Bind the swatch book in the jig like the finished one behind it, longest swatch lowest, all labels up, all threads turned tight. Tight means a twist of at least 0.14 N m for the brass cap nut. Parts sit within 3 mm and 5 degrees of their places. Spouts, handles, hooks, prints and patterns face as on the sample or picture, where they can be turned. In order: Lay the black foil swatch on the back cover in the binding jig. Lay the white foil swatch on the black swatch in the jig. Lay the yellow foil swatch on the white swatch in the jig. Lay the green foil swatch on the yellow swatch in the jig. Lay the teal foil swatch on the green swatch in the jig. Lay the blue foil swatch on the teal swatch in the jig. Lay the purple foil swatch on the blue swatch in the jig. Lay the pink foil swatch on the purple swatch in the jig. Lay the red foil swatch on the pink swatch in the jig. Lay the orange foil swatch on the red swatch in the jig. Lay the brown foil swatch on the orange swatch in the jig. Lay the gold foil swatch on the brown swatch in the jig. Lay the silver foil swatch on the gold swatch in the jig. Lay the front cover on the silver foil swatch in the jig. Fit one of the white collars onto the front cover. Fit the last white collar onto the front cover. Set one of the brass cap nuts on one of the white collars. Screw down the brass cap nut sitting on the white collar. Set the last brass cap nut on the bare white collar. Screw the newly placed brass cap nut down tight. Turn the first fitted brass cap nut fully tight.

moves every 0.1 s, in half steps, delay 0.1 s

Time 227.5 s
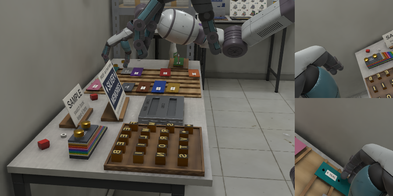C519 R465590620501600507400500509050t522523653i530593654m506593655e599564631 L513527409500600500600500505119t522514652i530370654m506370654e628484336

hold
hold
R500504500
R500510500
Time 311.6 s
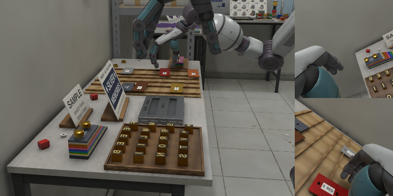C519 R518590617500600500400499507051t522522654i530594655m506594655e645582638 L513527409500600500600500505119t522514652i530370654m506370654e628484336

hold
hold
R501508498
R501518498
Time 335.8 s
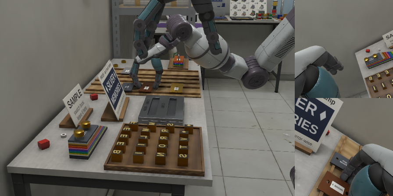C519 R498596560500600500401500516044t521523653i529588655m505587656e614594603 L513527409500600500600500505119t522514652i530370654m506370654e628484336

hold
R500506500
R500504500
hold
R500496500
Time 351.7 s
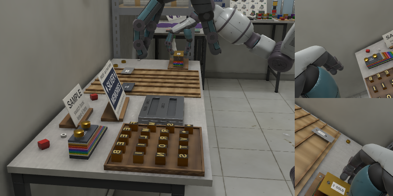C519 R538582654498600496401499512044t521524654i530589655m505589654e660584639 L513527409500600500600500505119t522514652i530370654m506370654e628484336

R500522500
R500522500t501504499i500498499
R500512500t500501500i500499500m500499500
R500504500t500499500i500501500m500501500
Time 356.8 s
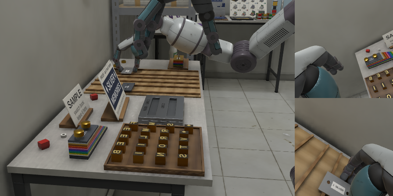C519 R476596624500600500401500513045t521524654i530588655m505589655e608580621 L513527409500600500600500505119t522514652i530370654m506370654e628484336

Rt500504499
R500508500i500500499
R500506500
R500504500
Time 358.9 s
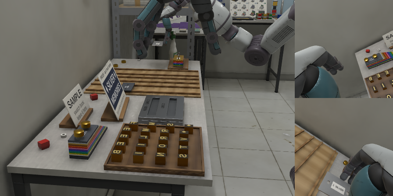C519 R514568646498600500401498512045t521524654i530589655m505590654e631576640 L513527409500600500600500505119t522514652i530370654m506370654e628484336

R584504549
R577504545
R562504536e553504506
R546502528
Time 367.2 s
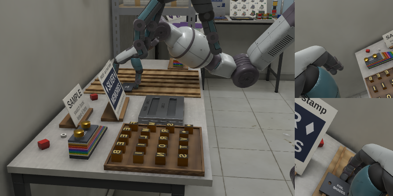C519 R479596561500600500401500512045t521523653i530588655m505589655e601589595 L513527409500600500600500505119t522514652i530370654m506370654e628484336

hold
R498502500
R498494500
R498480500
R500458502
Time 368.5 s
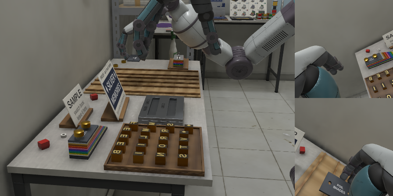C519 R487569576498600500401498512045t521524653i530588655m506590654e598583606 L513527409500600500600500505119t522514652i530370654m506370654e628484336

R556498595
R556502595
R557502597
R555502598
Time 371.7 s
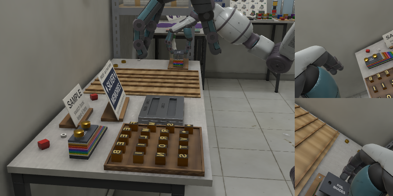C519 R538580654499600499401500514045t521524653i530588655m506590654e658585637 L513527409500600500600500505119t522514652i530370654m506370654e628484336

hold
R500502500
R500504500
R500510500
R500514500
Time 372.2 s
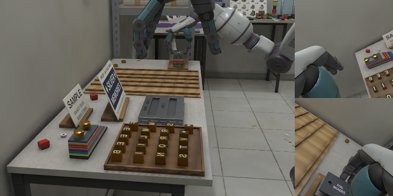C519 R537581654499600499401499514045t521524653i530588655m506590654e658585637 L513527409500600500600500505119t522514652i530370654m506370654e628484336

R500520500
R500524500t501503499e506512484
R500518500t500501500i500499500e505512486
Rt500499500i500501500m500501500
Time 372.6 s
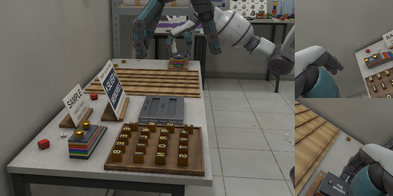C519 R538585654499600499401500514045t521523653i530588655m506590654e659586635 L513527409500600500600500505119t522514652i530370654m506370654e628484336

hold
Rt500499500i500501500m500502500
Ri500501500
Rt500497500i500503500m500503500
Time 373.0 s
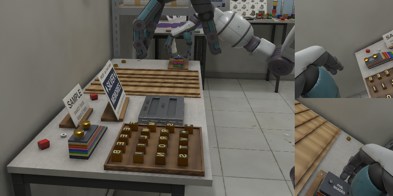C519 R537585654499600499401499514048t521522653i530590655m506591654e659587635 L513527409500600500600500505119t522514652i530370654m506370654e628484336

Rt500497500i500506500m500504500
Rt500498500
hold
hold
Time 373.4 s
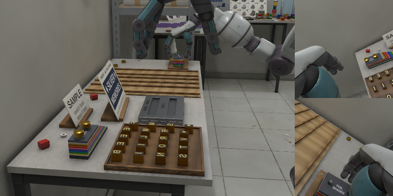C519 R537585654499600499401499514055t521520653i530596655m506595654e659587635 L513527409500600500600500505119t522514652i530370654m506370654e628484336

Rt501501500
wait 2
R500486500
R500472500
R502452500
R502442500500500500500
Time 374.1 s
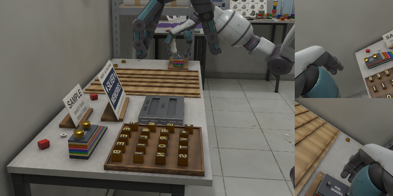C519 R537582654499600499401499514055t522520653i530596655m506595654e658586636 L513527409500600500600500505119t522514652i530370654m506370654e628484336

R500442500
R500454500
R500474500
hold
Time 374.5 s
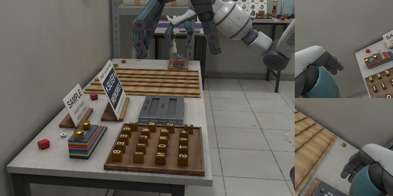C519 R538571654499600499401499514055t522520653i530596655m506595654e654582640 L513527409500600500600500505119t522514652i530370654m506370654e628484336

hold
hold
Rt500496501i499505501m500495498
Rt500486502i497516502m500476485
Rt500476500i494526499m501466466
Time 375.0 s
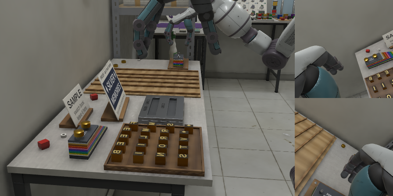C519 R537570654499600499401499514056t522520654i530597655m506594654e654581641 L513527409500600500600500505119t522514652i530370654m506370654e628484336

Rt500473498i493525497m502468450
Rt500479497i495517496m502484458
Rm501495480
Rm501498492
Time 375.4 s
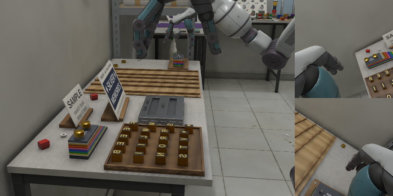C519 R537570654499600499401499514081t521490653i522628653m508555603e654581641 L513527409500600500600500505119t522514652i530370654m506370654e628484336

Rm500499495
Rt500501500i499498500m500500496
R493502506t500505501i499495500
R485502514t500508501i500493500
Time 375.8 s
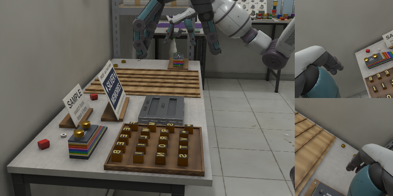C519 R537570654499600499401499514082t521486652i522624654m508554593e654581641 L513527409500600500600500505119t522514652i530370654m506370654e628484336

R474504521500502500500t500510501i500494499
R465506527t500510501i500494499
R459508535500506500500t500510500i500493499
R456508538500510500500t500511500i500492500e461494499
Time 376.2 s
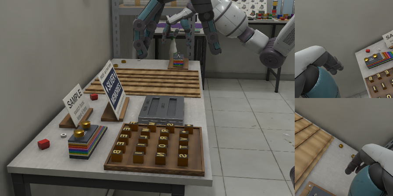C519 R533571658499600499401500515066t522498653i521613655m508554593e650579642 L513527409500600500600500505119t522514652i530370654m506370654e628484336

R452508539500514502500t500511500i500490496
R450508539500514502500t500509497i501490490
R450506541502512501500t501510490i502490485
R452506540502512500500t502510485i503491485
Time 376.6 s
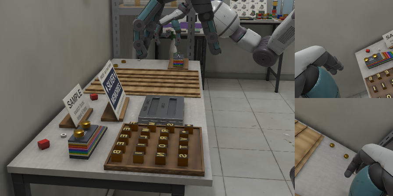C519 R523573666499600498403500523046t522511653i522600650m508554593e641577642 L513527409500600500600500505119t522514652i530370654m506370654e628484336

R452508540502514500500t502508484i502491490
R452510540502514501500t501507489i501491496
R452512540502512501500t500508494i501494499
R452512539500512502500t500509498i501495500
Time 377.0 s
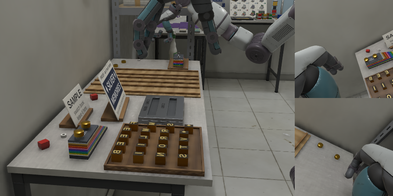C519 R512575675500600499405500532028t524523635i525588635m508554593e633574643 L513527409500600500600500505119t522514652i530370654m506370654e628484336

R452512540500514502500t500500502i500499500
R452514539502514501500t500497501i500499500m500500497
R454516538502512500500t500501499i500499500m501500500
R453520536502512500500t500505498m500500501
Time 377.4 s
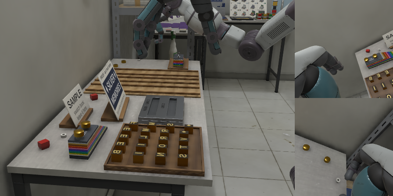C519 R502578683500600499409500541022t524527635i526584635m508554592e623570642 L513527409500600500600500505119t522514652i530370654m506370654e628484336

R456526538502512501500t500506499
R459534535502510501500t500501500i500499500
R469544524t500500499i500498500m500500497
R481552513500502502500t500501500i500499500m500500499
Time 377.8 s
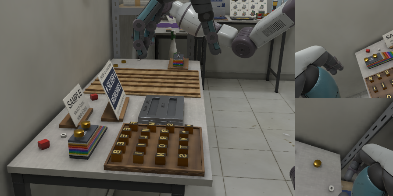C519 R493583691501600500412501548016t524532633i526583635m508554593e615567641 L513527409500600500600500505119t522514652i530370654m506370654e628484336

R491552506t500501500i500499500
R499544502t500501500i500499499m500500498
R500532500t500501500i500501500m500500501
R500522500
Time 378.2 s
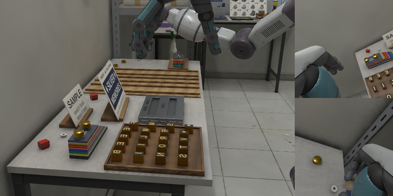C519 R491593693500600499413500549015t524533633i526581635m508554591e614568638 L513527409500600500600500505119t522514652i530370654m506370654e628484336

R500512500
hold
hold
hold
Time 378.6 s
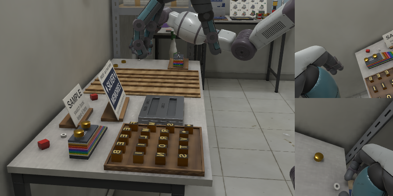C519 R491596693500600500413500549014t524534633i526583635m508554593e614569638 L513527409500600500600500505119t522514652i530370654m506370654e628484336

R500500498
R495502495
R492504494
R490506494
R492506494
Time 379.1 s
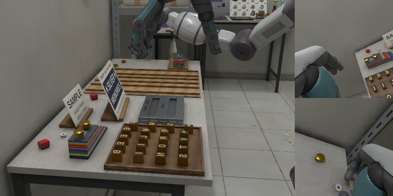C519 R490597692500600500413500549014t524534633i526583635m508554593e614569637 L513527409500600500600500505119t522514652i530370654m506370654e628484336

R492508494
R493508496
R495508495
R497508497
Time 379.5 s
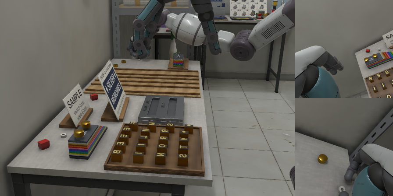C519 R488599691500600500413500549014t524534633i526583635m508554593e612570636 L513527409500600500600500505119t522514652i530370654m506370654e628484336

R498510499
R498512500
R500510500
R500510500
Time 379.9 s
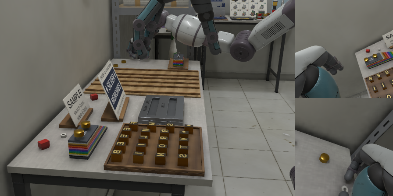C519 R487601690500600500413500549014t524534633i526583635m508554593e612570636 L513527409500600500600500505119t522514652i530370654m506370654e628484336

R500508500
R500506500
R500504500
R500506500
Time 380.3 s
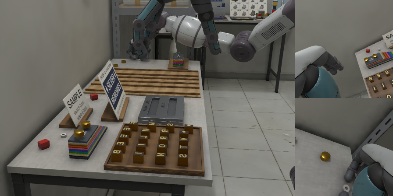C519 R487602690500600500413500549014t524534633i526583635m508554593e612571635 L513527409500600500600500505119t522514652i530370654m506370654e628484336

R500502500
R500496500
Rt500501500i500499500
Rt500504500i500496500
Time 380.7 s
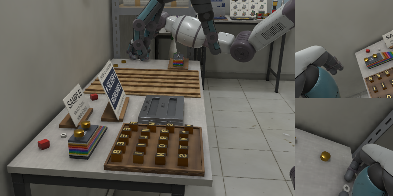C519 R487602690500600500413500549014t524534633i526583635m508554593e612571635 L513527409500600500600500505119t522514652i530370654m506370654e628484336

Rt500505500i500495500
Ri501495500
Ri501495500
Rt500501500i501495500
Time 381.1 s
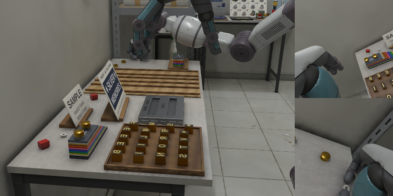C519 R487602690500600500413500549007t524538633i526577635m508554593e612571635 L513527409500600500600500505119t522514652i530370654m506370654e628484336

R500498500t500501500i500495500
Rt500503500i500495500
Rt500504500i500495500
Rt500504500i501495500
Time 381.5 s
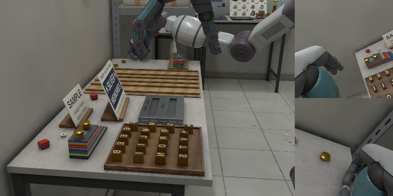C519 R487602690500600500413500549002t524540633i527571635m508554593e612570635 L513527409500600500600500505119t522514652i530370654m506370654e628484336

Rt500501499i500499499
Rt500502498i500498498m500500497
Rm500499496
Rt501504499i501496499
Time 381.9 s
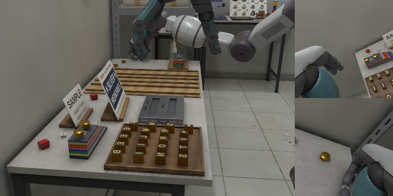C519 R487602690500600500413500549002t524540633i527571635m509554591e612570635 L513527409500600500600500505119t522514652i530370654m506370654e628484336

Rm500500496
hold
Rm500500496
hold
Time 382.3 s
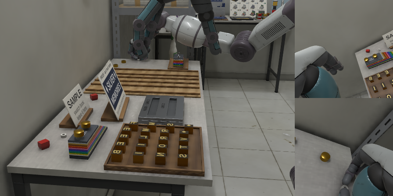C519 R487602690500600500413500549001t524540634i527570636m509554586e612570635 L513527409500600500600500505119t522514652i530370654m506370654e628484336

R500496500t500504498m500501497
R500488500
R500470502
R502454501
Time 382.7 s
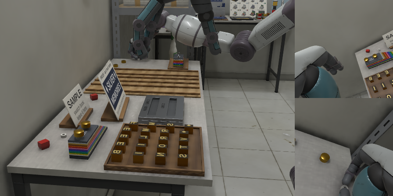C519 R487600690500600500413500549002t524541634i527570636m509555583e612570636 L513527409500600500600500505119t522514652i530370654m506370654e628484336

R502434500
R503420497
R518416487500498500500
R539426474500494500500
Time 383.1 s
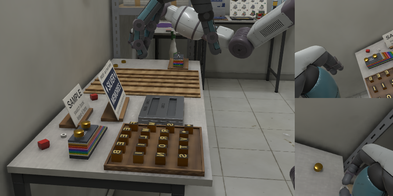C519 R488586690500600500413500549002t524541634i527570636m509555583e611567638 L513527409500600500600500505119t522514652i530370654m506370654e628484336

R561446463500488498500
R577470454500482498500
R584490449500478498500
R586500448500476498500
